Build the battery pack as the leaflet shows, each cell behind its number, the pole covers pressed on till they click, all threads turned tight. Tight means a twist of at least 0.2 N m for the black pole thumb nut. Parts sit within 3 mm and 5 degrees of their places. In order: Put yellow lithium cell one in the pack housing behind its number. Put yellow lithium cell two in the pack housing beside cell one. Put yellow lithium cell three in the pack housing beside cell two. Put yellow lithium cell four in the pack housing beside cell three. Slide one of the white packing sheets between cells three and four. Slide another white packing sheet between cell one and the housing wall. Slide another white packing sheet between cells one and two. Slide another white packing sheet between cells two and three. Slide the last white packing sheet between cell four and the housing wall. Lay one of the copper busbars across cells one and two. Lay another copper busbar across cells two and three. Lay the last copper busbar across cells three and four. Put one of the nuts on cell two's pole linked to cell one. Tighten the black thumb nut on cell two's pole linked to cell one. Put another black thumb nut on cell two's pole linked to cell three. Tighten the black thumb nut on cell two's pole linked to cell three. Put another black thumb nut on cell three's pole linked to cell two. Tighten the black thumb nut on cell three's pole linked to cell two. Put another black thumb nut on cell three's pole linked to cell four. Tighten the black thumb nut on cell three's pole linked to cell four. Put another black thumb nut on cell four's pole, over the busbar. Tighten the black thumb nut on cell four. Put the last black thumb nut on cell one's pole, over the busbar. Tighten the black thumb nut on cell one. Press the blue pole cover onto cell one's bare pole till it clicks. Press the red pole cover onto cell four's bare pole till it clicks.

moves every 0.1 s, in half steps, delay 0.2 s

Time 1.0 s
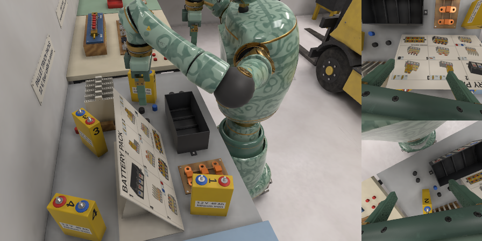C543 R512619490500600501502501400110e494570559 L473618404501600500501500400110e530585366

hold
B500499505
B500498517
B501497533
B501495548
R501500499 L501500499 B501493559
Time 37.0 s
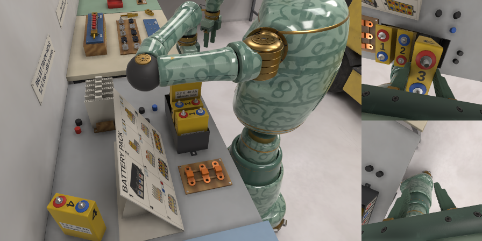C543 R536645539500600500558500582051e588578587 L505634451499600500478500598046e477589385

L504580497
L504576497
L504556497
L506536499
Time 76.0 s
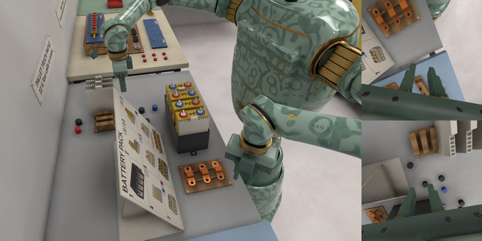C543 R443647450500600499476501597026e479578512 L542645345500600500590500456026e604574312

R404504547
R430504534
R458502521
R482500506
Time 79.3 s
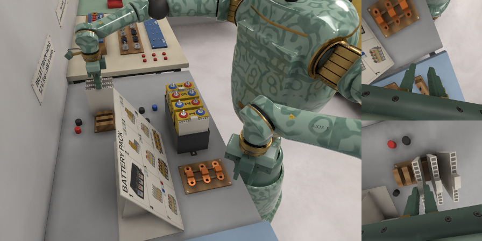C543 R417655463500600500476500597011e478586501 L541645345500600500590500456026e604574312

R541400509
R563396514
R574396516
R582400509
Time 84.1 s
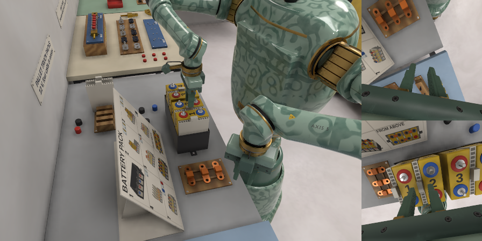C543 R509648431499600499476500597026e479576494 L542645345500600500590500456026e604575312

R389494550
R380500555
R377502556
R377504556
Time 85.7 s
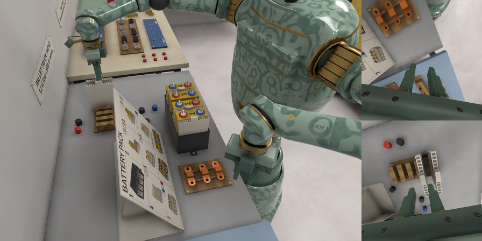C543 R416649471501600500477500597026e478581508 L542645345500600500590500456026e604575312

hold
R500502500500500500497
R500518503
R499536504
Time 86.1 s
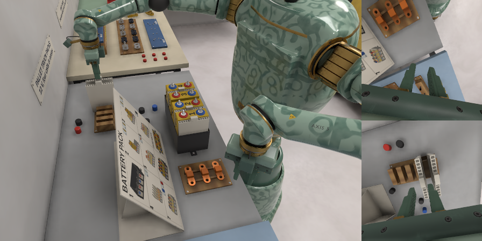C543 R415649471500600500476500597025e478582507 L542645345500600500590500456026e604575312

R499542504
R499534502
R500520500
hold
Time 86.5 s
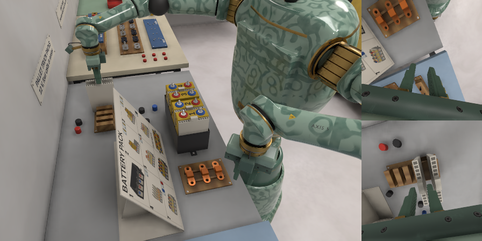C543 R415656472500600500476500597023e478585506 L542645345500600500590500456026e604575312

hold
hold
R500498500500500500497
hold
R502498501500500500497
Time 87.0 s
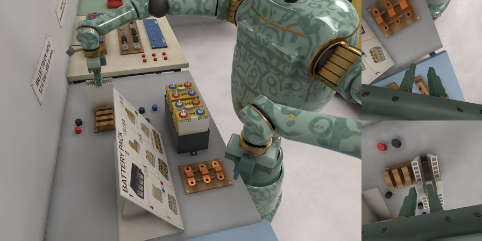C543 R415658472500600500476500597023e478587505 L542645345500600500590500456026e604575312

hold
R502500501500500500497
R500500500
R500500500500500500497
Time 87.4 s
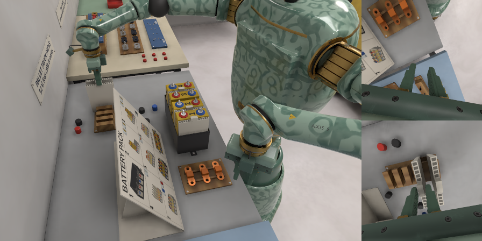C543 R415658472500600500476500597014e478587505 L542645345500600500590500456026e604575312

hold
R502498501500500500497
hold
R500494500
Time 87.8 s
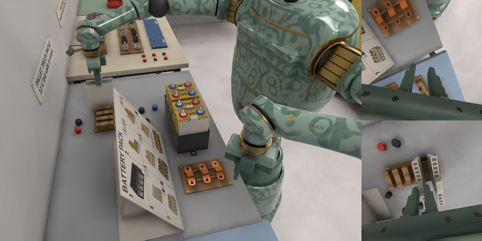C543 R415658472500600500476500597012e478587505 L542645345500600500590500456026e604575312

R500472500
R503444500
R509422502
R519408505
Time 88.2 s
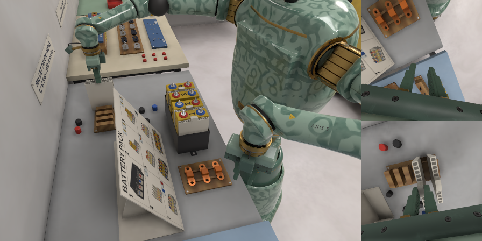C543 R415655472500600500476500597011e478586506 L542645345500600500590500456026e604575312

R538402510
R560398514
R572398516e532432569
R578402511e536438561
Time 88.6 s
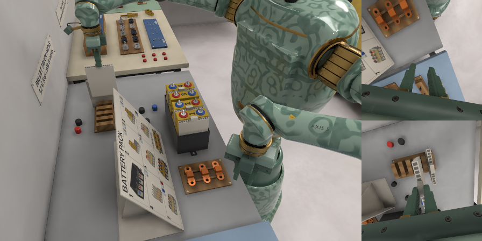C543 R421634473500600500476500597011e480574513 L541645345500600500590500456026e604575312

R591416495e535450553
R601436478
R609458462
R614472453
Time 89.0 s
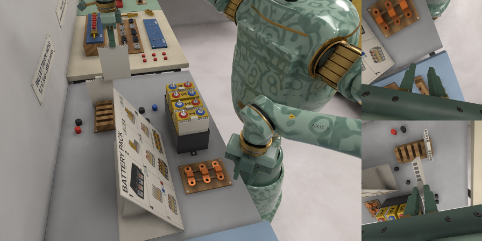C543 R439614474499600500477500597011e487561527 L542645345500600500590500456026e604574312

R615480448
R616482447
R616488447
R616494447
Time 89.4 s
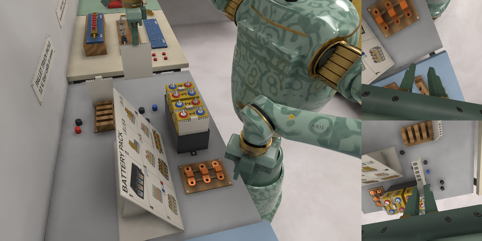C543 R460609465499600500477499597011e491557531 L542645345500600500590500456026e604574312

R617498445
R616500447e491484457
R609502449e491482450
R599504456
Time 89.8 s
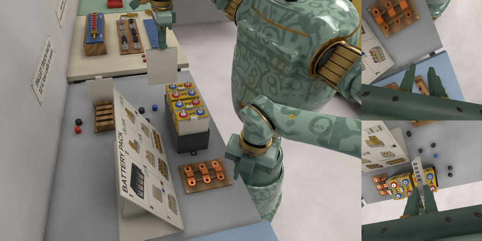C543 R487607453499600501477499597011e490554526 L542645345500600500590500456026e604574312

R569510468498498496500
R539516483
R518514494498500499500
hold
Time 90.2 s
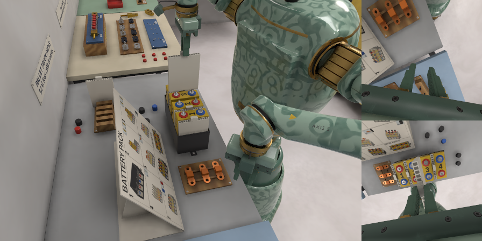C543 R505608445499600500476500597011e488551516 L542645345500600500590500456026e604574312

hold
R501498498
R501502498
R502520501
R503538502
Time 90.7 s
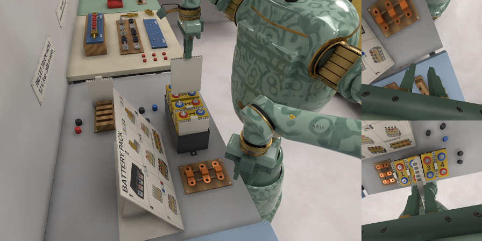C543 R506610444500600500476500597011e487552515 L542645345500600500590500456026e604575312

R503546502
R502550501499500502500
R500568503
R499584502
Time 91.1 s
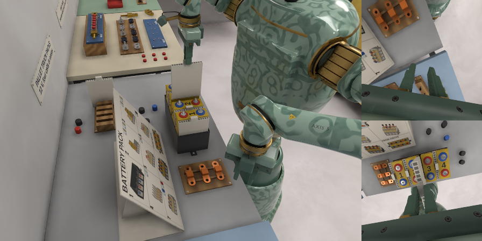C543 R507617444500600500476500597011e486556514 L542645345500600500590500456026e604575312

R500598500
R500604500
R500596500502500501500
R500582500e488538483
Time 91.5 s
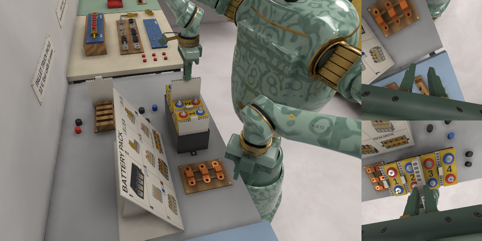C543 R507635445499600499476501597011e482565511 L542645345500600500590500456026e604575312

R500560503
R500538503
R502518501
hold
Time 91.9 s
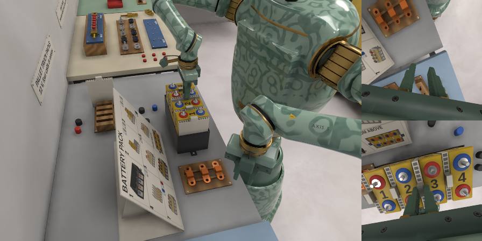C543 R507653444499600500476500597011e479575508 L542645345500600500590500456026e604574312

R502504501
hold
R502504501500500500515
hold
R500504503
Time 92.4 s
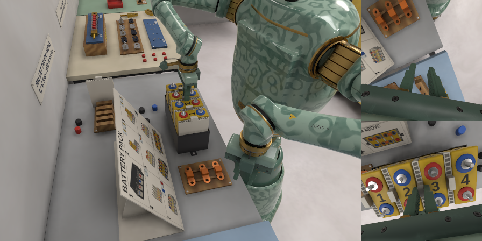C543 R507655444499600500476500597011e479576507 L542645345500600500590500456026e604574312

hold
R500498503
R500474503
R495448503
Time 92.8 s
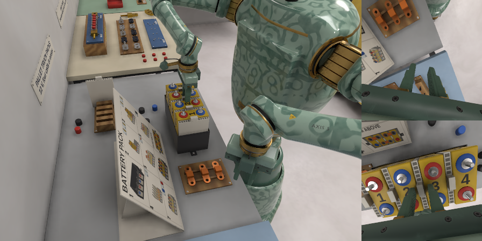C543 R507655444499600500476500597026e479576507 L542645345500600500590500456026e604574312

R476448511
R451464520
R417480531
R390492543
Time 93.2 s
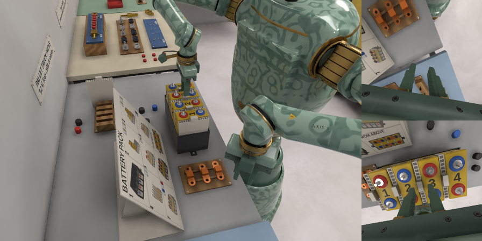C543 R504647446499600500476500597026e480571511 L542645345500600500590500456026e604574312

R380500548
R378502548
R375502549
R376504547
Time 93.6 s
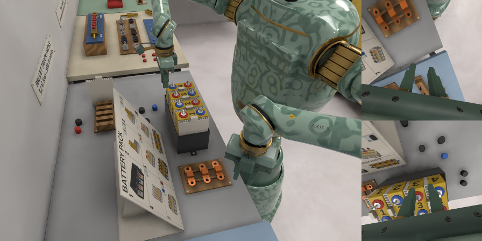C543 R483645454500600499476500597026e483571524 L542645345500600500590500456026e604574312

R378508548
R378508548
R378506548
R376506547
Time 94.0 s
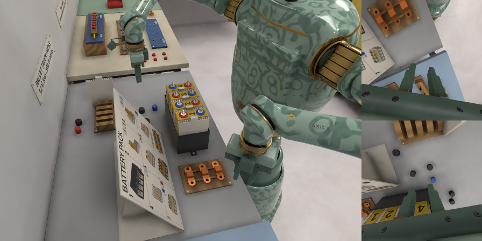C543 R456646464500600500476500597026e484573529 L542645345500600500590500456026e604574312

R376506547502500501500
R382506547
R405506537
R432504525
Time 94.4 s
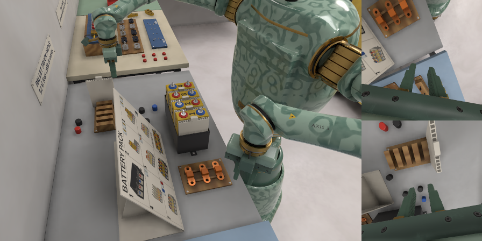C543 R429648474501600500476501597026e482576522 L542645345500600500590500456026e604574312

R464502513
hold
hold
hold
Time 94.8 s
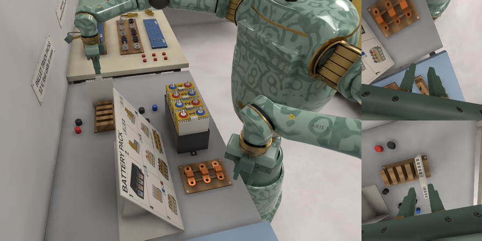C543 R414649480501600500476500597026e479581510 L542645345500600500590500456026e604574312

hold
hold
R499518502
R498536506
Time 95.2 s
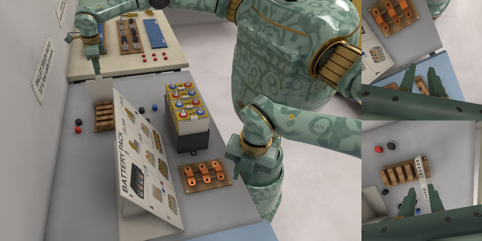C543 R413649480500600500476500597026e479581510 L542645345500600500590500456026e604574312

R499540504
R499534502
R500520500
R500506500
